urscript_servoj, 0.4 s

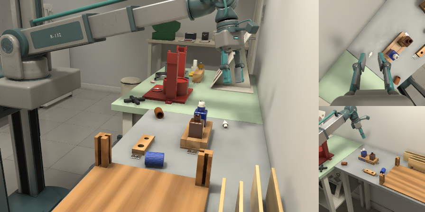R joints 4 104 138 156 -14 -89 40, 832 -105 162, 23 -25 -94, -72 -70 1, 33. Torso joints 554. Camera 833 -937 345, -24 91 -33, 96 27 4
servoj([0.0664, 1.8154, 0.138, 0.156, -0.2363, -1.5616, 0.7022])
rq_move(168)
set_torso([0.554])

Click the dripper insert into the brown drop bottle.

servoj([0.1513, 1.7013, 0.158, 0.175, 0.1399, -1.7259, 1.2040])
